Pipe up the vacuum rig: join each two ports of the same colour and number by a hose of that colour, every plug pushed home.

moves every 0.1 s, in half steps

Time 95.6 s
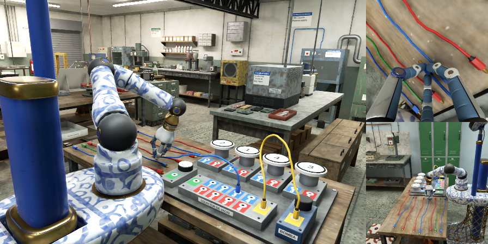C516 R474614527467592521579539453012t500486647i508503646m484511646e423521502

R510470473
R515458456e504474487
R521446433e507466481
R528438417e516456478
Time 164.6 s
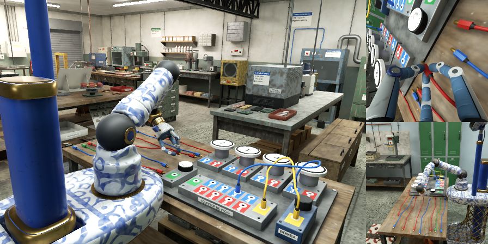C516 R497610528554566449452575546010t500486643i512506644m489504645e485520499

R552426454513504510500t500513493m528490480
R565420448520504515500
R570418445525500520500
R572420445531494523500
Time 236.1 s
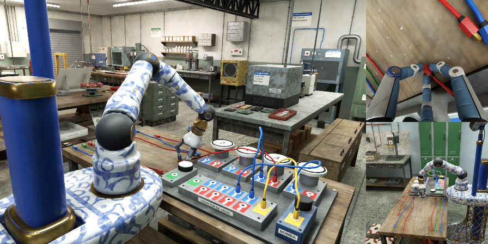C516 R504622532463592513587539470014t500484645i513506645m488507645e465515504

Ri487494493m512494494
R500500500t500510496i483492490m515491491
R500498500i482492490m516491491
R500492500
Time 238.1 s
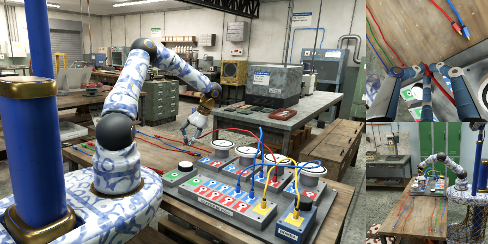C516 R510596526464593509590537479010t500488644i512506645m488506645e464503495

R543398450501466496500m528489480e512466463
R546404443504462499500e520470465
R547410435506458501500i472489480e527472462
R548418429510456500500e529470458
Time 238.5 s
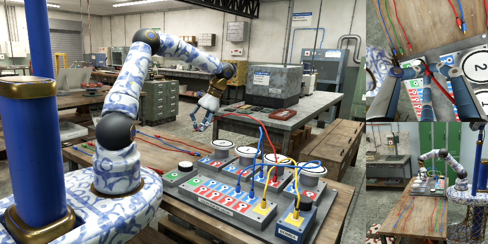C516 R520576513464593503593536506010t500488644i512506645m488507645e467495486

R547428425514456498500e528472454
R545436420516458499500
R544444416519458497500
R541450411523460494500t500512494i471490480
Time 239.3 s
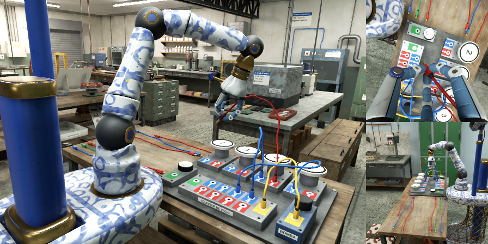C516 R537556476472595516575511565010t500488644i512507645m488507645e474482461

R531480400530468479500e498480441
R529486397531470475500t500511494i471490479e495482444
R527494397529472472500t500510495
R525504395527472472500m530489478
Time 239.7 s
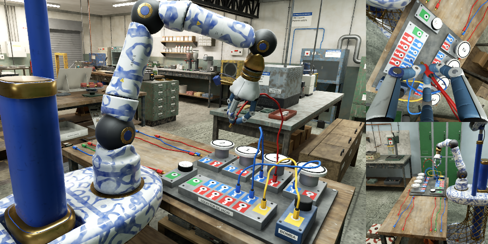C516 R543554454484593532559483579010t500488643i511507645m488507645e474479449

R523512394525472470500
R521526398524474467500
R516544401524474467500i470490479
R514568415521474469500
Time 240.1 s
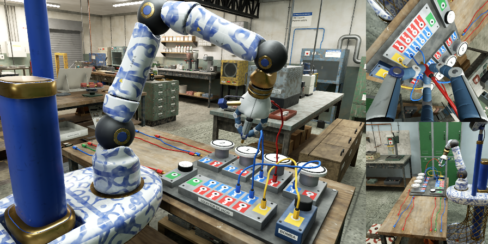C516 R547561433497588547536457583010t500488644i511507645m488507645e480479442

R511588433519472471500t500510495
R507606459519472473500e580538485
R504616478516474474500e583546485
R503618496513476480500t500509495i470490478
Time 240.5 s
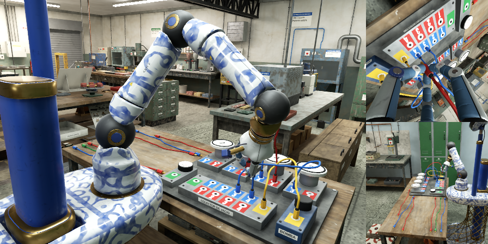C516 R548583426502581559511441580010t500488644i511507645m488507645e497487438

R501610508512478486500
R500594514510484491500
R500574514505490497500
R500550512500494498500i470491479
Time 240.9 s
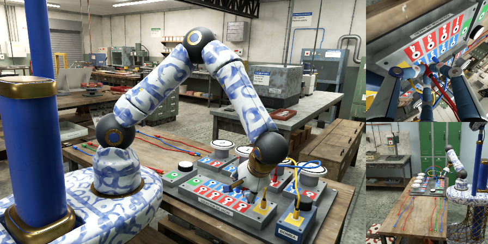C516 R548602429499577564499436577010t500488644i511507645m488507645e510497435

R501530508t500509496
R499512504m530490478
Rt500508496
hold
hold
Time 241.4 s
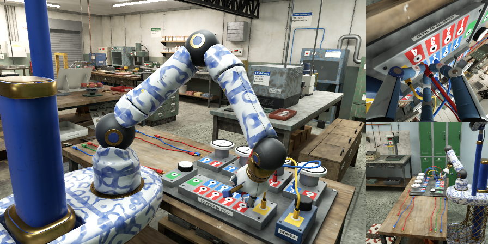C516 R548604430499577564499436577010t500488644i511507645m488507645e512499435

R500504500496500499500
R500508500492500501500e501502516
R500510500492500501500
R500512500494500501500
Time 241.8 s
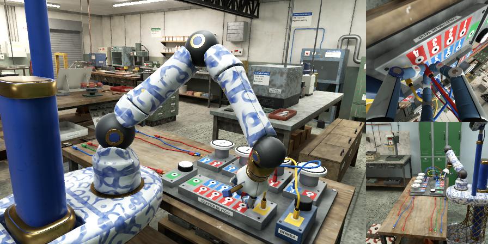C516 R548606429499580560499440580010t500488644i511507645m488507645e512499437

R500512500m531490478
R500512500t500507496
R500510500
R500508500
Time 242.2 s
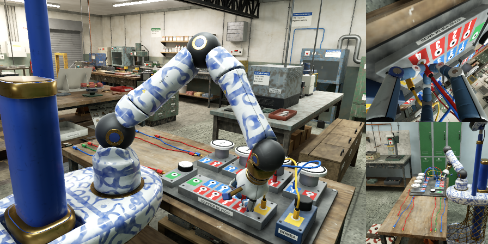C516 R548608429499581559499441581010t500488644i511507645m489507645e513501438

hold
Rt500507497i470492479m530491478
hold
Rt500506497
R500502502498500500500t500510494i465488471m536486469
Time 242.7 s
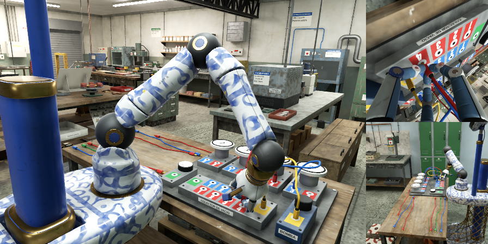C516 R548609429499581559499441581010t500488644i511507645m489507645e513501437

R500506502492500499500t500518489i459483460m541482458
R500512502484500499500t500519488i459483458m542481456
R500514502480500501500t500518489i459483459
R500516502480500501500i460484462m539483462
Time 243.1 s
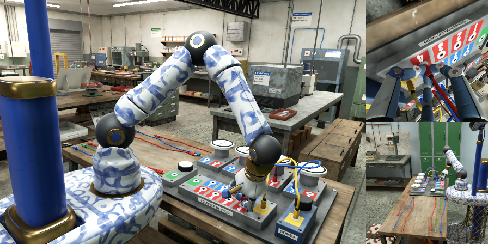C516 R548610430499586550498450586008t500489643i511507644m489507644e512499441

R500516502480500499500i460484464
R500520502480500499500i460484463
R500522500t500524482i465478466m535477465
R500524500494500501500
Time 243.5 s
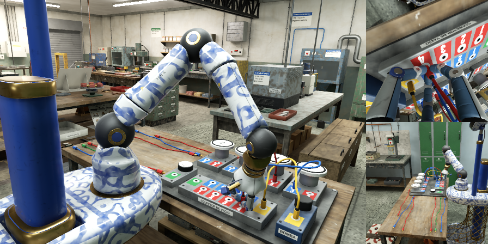C516 R548612430500591542498458591007t500491641i511508644m490509644e509497445

R500524500
R500516500t500522484
hold
hold
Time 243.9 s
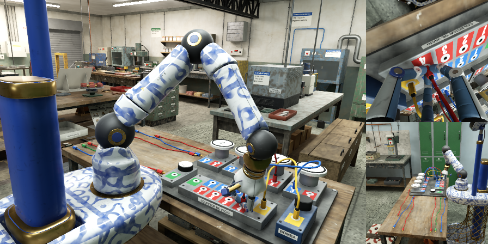C516 R548612430500591542498458591007t500492641i510508644m490509644e510498446

R500506498t500512493i479487486m521487486
R498500498t500500499i499500500m501500500
R499494496t500499500i500501500m500501500
R500490498t500499500i501500500m499500500
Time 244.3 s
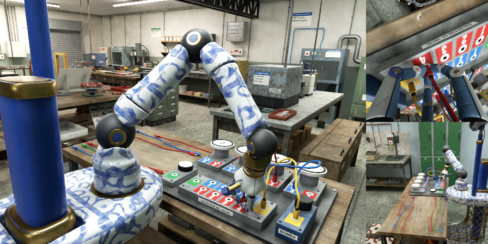C516 R548612429499591541498459591012t500490641i512509645m487510645e509498446

R500486498496500501500t500498500i501500499m500500499
R501482496494500501500i500500499
R499478492488500500500
R500474486480500499500t500499500i500500499m500500499e473484528
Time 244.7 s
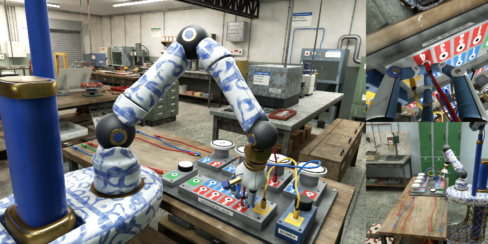C516 R548608428499594535498465594014t500488642i514510644m486510645e506495447

R500468476472500499500t500491502i507504500m493503500
R502460466465500500500t500488504i509504502m491504502
R501446443465500500500t500488504i509504502m491503502
R495438430469500501500t500492503i505502502
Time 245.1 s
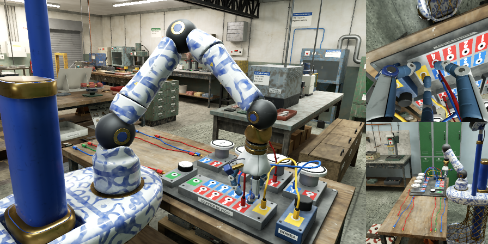C516 R548598418500599513498487599034t500476645i522513646m478514646e498491453

R463448439477498502500i503501501e457474505
R427464464487492504500t500497501e439466498
R402482504490486511500e426466506
R397494538487480520500m499500500e425472522
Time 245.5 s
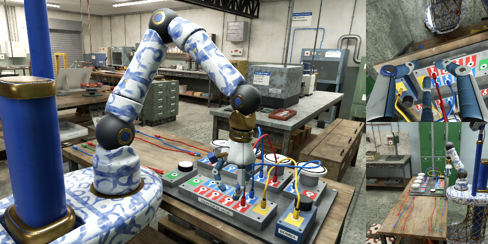C516 R533591413495600502492497600039t500472647i524514646m477514646e486484454

R406502566483476528500e437486540
R418504578483474532500t500503500i498499500m501499500e453502553
R428506583484472536500t500505500i496498500m503498500e464512561
R433506588486470534500t500505500e470518560
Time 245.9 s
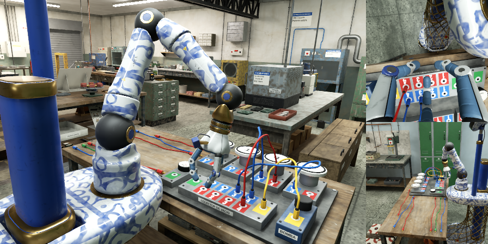C516 R516592429474596487473505596034t500476647i522513646m478513646e474483463

R438508595489468533500i497498500m503498500e469516556
R439508601493468527500t500507497i492495497m508496497e466514545
R442510606499470520500t500501500i499499500m501500500e457506529
R441512610504470511500m500500501e447498512
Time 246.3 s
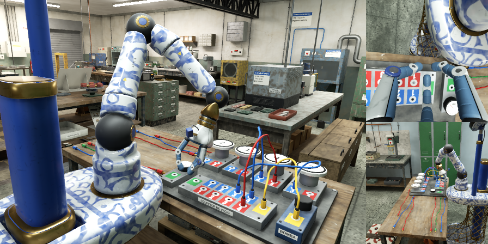C516 R504594450464590476451504587024t500480646i517510645m482510645e465485473

R442514608510470500500e439486488
R442516608516472488500e436478469
R444518604520474479500t500499500e436474455
R445520602521476473500e441478450
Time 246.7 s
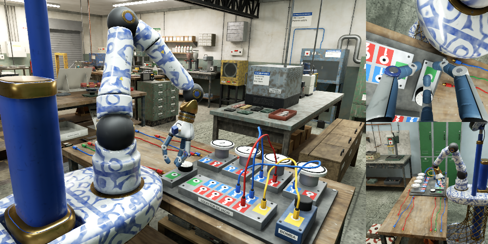C516 R493598472479595479435503576028t500478647i519511646m481511647e452482468

R445524600521478471500e446486461
R445530598519480469500e444498481
R446540595517484472500e442512511
R447548589512486476500
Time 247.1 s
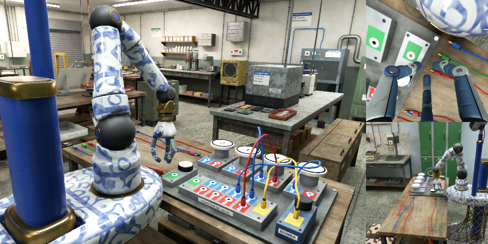C516 R483605492502599488426510567028t500478647i519511646m481511647e440482465

R458556572509486483500
R470556550506490491500
R483544528
R490530511502498500500
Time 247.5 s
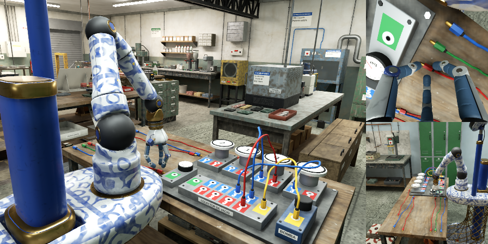C516 R478615502510599491423513563028t500478647i519511646m481511647e432488475

R498516502
hold
R500500500
hold
hold
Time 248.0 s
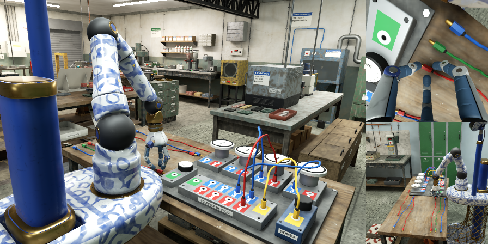C516 R478616502509599492423512562028t500478647i519511646m481511647e433489477

hold
R503504505
R505508509
R506514513502500500500
R506516511
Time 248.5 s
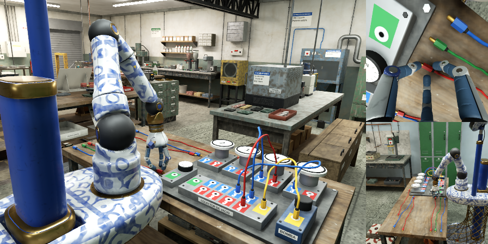C516 R478618504509599492423512562028t500478647i519511646m481511647e434490479

R505518509502498502500
R503520505
R502518502
R500514500
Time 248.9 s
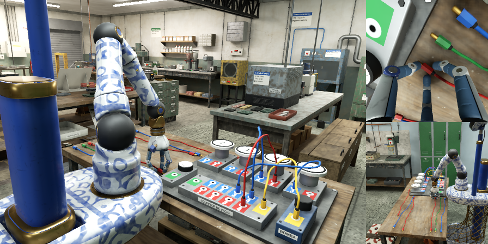C516 R479621505509599493422511562028t500478646i519511646m481511647e436492482

R498512500
R498514502
hold
Rt500500502
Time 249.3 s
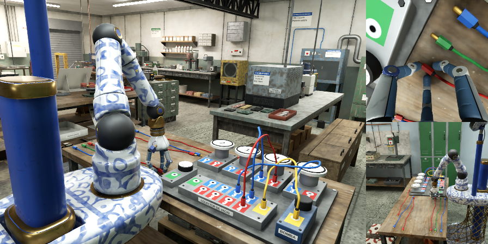C516 R479622505510599492422512562028t500478645i519511646m481511647e435493483

hold
hold
R498508502t500502501i496498500m504498500
R498506502t500498501
Ri496498500m505497500
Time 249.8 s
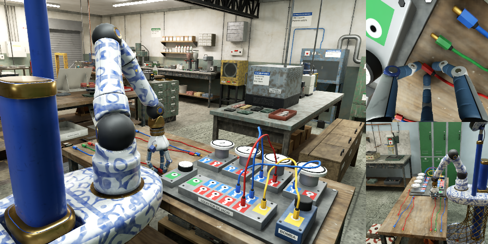C516 R479622505510599492422513562025t500478646i517510647m483510647e435493483

Ri501500500m505497500
Ri501500500m505497500
R500506500t500498501m505497500
Ri499500499m501499499
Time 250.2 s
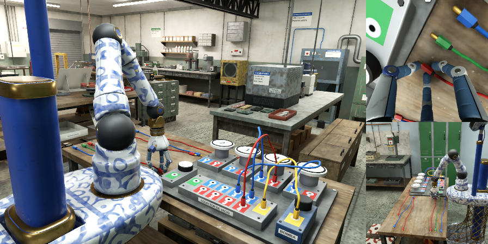C516 R479622505509599492422512562022t500477646i518509647m487507647e436493483

R500506500500500500500t500502500i495498498m504497497
R498504502492500489500e451524512
R495504503482500477500
R491502505472500463500m504498498
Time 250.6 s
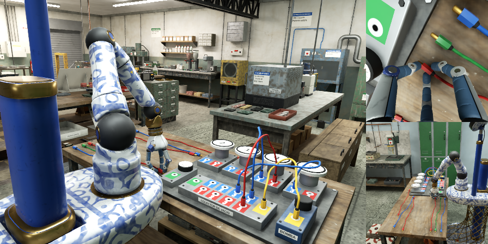C516 R479622505517597486424522560021t500478646i516509646m488506646e426497485

R493498505467500456500
R493498505463500451500
R493500505463500453500e389626508
R493502505468500458500
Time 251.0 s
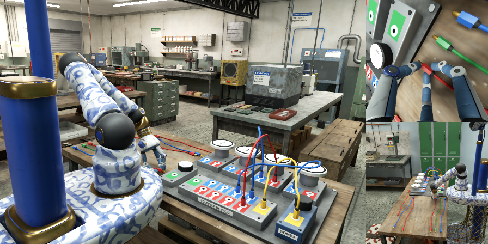C516 R478621506547580462437560550020t500478646i516509646m488506646e400520488

R495502505475500466500m504499499
R498500502485500479500
R500500500
R502500500498500500500m504499498
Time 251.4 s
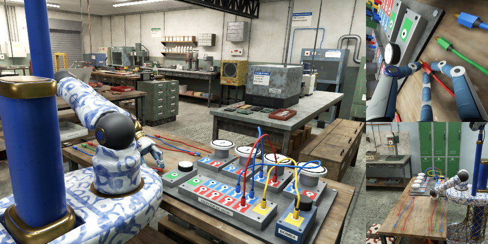C516 R478621506559566454448575542019t500479646i516508646m488506646e393533488

hold
R500500500
hold
Rt500501499i495498498m504499498
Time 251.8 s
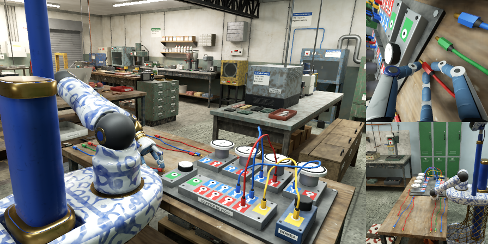C516 R478621506559566453448575541019t500479646i516508646m488505646e394533488

R502498500t500505497i490495495m510496495
R502494500t500510495i483492491m516493490
R500488500t500510495i482491490m518492489
R500482500t500507497i482492490m517494490
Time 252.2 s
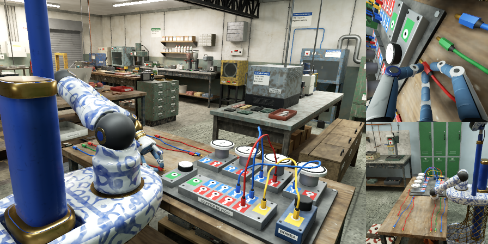C516 R478620506559566453448575541012t500485643i515507645m490501644e394532488

R500478500i482491490m517496491
R500476500t500503499i482490489m515500493
R500482500i482488489m515503494
hold
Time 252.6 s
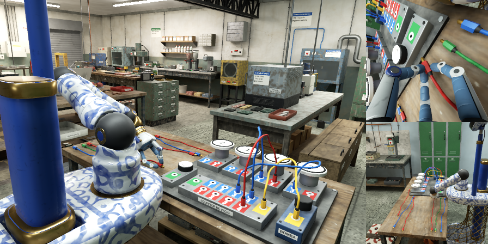C516 R478615506558566453448575542010t500487642i514508645m492498643e394529486

Rm515504493
Ri482488488m516504493
Rm516505493
R502492498i482487488
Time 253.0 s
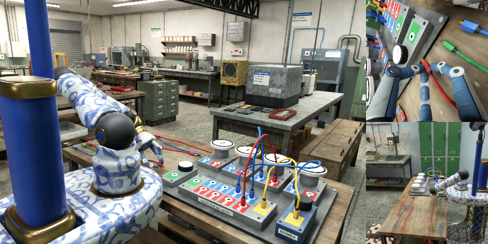C516 R478615506559566453448575541009t500487642i514508646m492498643e394529486

R505482495m516506494
R510464489502502502500
R517448485503504505500t500502500m517507494e512458486
R528434476508512515500i482487487m517507493e533432485
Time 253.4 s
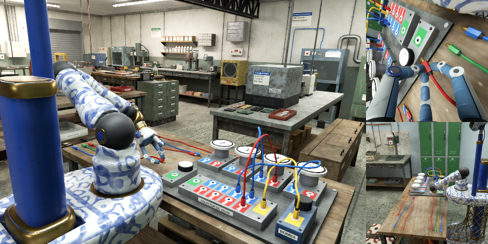C516 R480608504557568454447573543009t500487642i515508646m492499643e395523484

R536430467514520527500
R541436460519524533500m517507493
R540446454518526537500
R538456452518528539500t500501500
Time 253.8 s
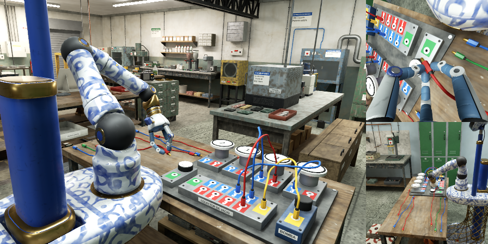C516 R487596496532584456441554560009t500487642i516508646m493500643e412502480

R536464451520530542500m516507493e605426479
R533472447520532542500
R531478444520532540500i480487486
R530486442518534537500
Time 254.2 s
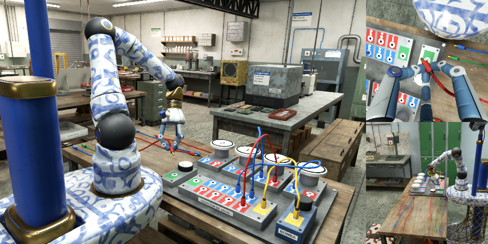C516 R493590485495594466445526579009t500487643i516507646m493501643e434487475

R528490440519536535500
R526496437519538532500e585484486
R527500434520542528500m515506494e581492489
R526506427521544522500i479487486e577496488
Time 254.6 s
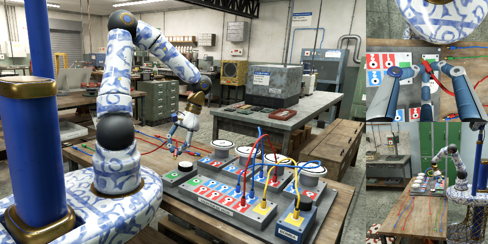C516 R498589472466593486466502594009t500487643i516507646m493501643e453483471

R526508425522546516500t501500500e574496482
R527512423521546506500i479487485e567496475
R529516422523546498500e558494465
R533518424522546487500e550492455
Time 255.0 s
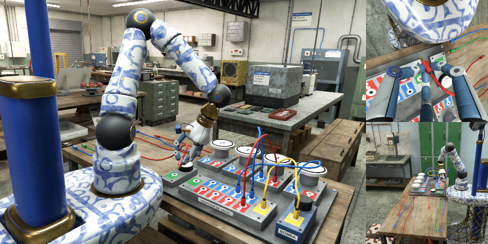C516 R503591457460591514499484599010t500486643i516507646m493501643e468483466

R536520427522544479500i479487486e543490448
R541522434523540473500m515506494e539490446
R544522440523536469500t501500500e539496446
R555520448524532465500t501500500e547502449
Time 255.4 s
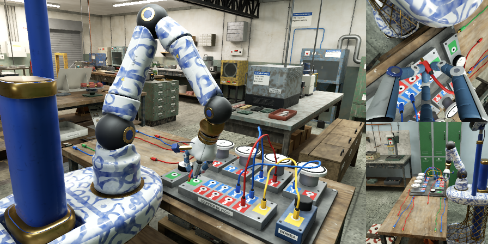C516 R512596444484590540523464591010t500486643i516507646m493501643e478481455

R564518456522530463500t501500500e556512456
R572518467522528465500i478488485m514506494e569522465
R579518478524526467500t501501500e576532472
R577516490520520475500t501501500m514506495
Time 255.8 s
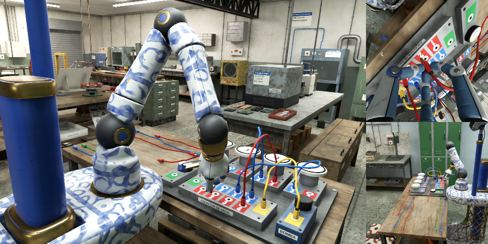C516 R527600437515582555529443577010t500486643i516507646m493501643e492485447

R567516501515516484500t501501500
R545516507510510491500t501501500
R527514510t501501500
R513508506t500507497i479490489m516495491
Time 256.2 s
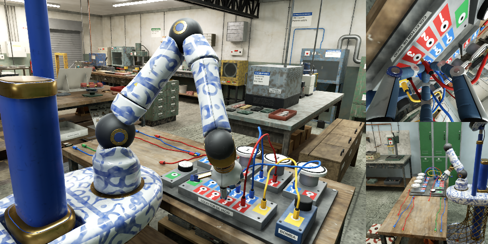C516 R538603437525576559530436570010t500486643i516507646m492501644e501491446

R504504503
Rm516495491
R500500502t500507497
hold
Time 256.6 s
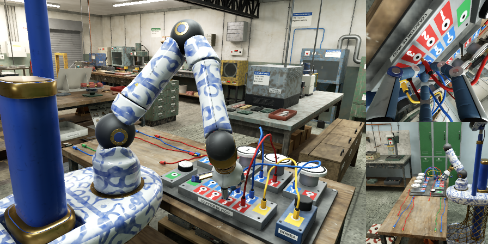C516 R539604438526576559530436570009t500487643i515508646m492498643e502492446

Ri480489488
hold
Rm517497491
hold
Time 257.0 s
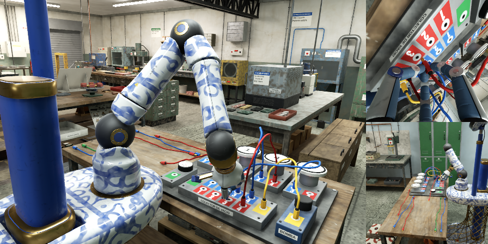C516 R539604438526576559530436570009t500487643i514508646m492498643e502492446

hold
hold
R500500498498500498500
R503502496497500493500
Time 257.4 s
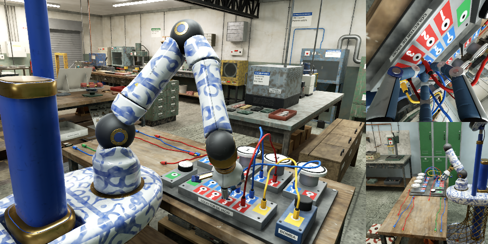C516 R539604438526577559530436571009t500487643i515508646m493498643e501491446

R502502498494500489500
R500504500490500486500
R498508500492500489500
R498510500493500491500
